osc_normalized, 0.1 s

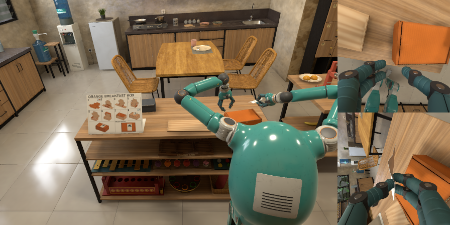R 582 25 999, 64 56 -53, -30 -46 -84, 0, tips 0 -6 144, 12 6 145, -12 5 145. L 460 240 996, 15 -16 -98, 41 -89 21, 27, tips 0 23 145, 12 -22 147, -12 -22 147. Base. Camera -890 245 1813, 80 25 -54, 26 -96 -6

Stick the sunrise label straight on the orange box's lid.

[-0.054, 0.096, -0.024, 0.000, 0.000, 0.000, 1.00, 0.000, 0.000, 0.000, 0.000, 0.000, 0.000, 0.000, 0.000, 0.000, 0.064, 0.036, -0.061, 0.000, -0.001, -0.014, 0.56, 0.000, 0.000, 0.000, 0.000, 0.000, 0.000, 0.000, 0.000, 0.000, 0.000, 0.000, 0.000]
